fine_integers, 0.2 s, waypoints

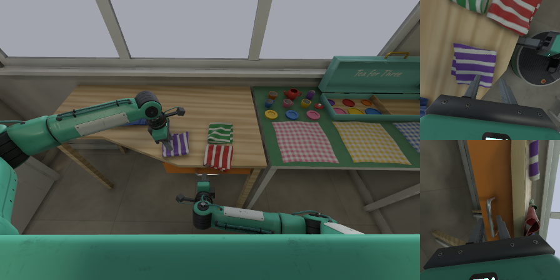R 462 25 675, 87 0 -49, 49 2 87, 28. L 552 168 830, 1 -15 -99, -99 -12 0, 44. Base. Head 0 52. Camera 130 1 1394, 61 0 -79, 0 -100 0
46157,2481,67497,15602,15911,9075,2845,55212,16789,83014,22745,-20124,1644,4433,0,0,0,-17,9072

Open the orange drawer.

47303,2428,66828,15603,15902,9087,2844,55214,16794,83010,22745,-20123,1644,4433,11,0,0,-18,9072
